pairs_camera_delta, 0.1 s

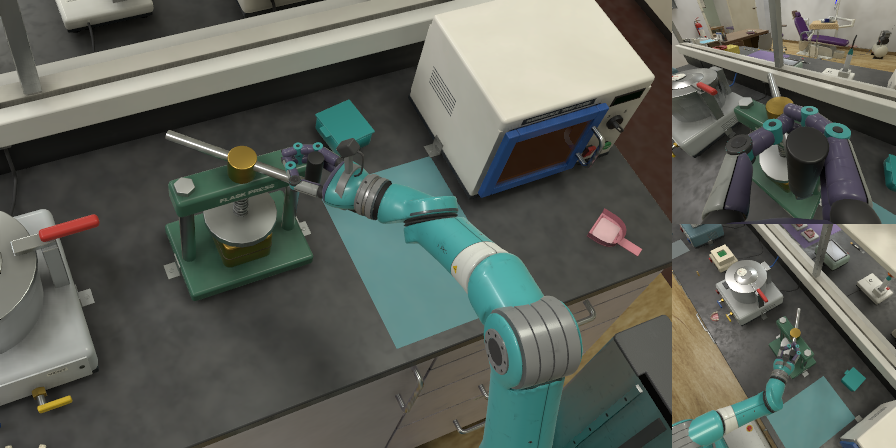R -69 -89 1190, -86 -37 34, 50 -70 51, 0, tips 0 2 119, 10 6 122, -10 6 122. Camera 2157, 12 -52 -84

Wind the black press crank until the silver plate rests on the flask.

position x=-36 y=+34 z=-25 rotation rx=+0.4 ry=-2.4 rz=-5.1 thumb thumb_x=+0 thumb_y=+17 thumb_z=-13 index index_x=+0 index_y=-18 index_z=-9 middle middle_x=+0 middle_y=-17 middle_z=-9
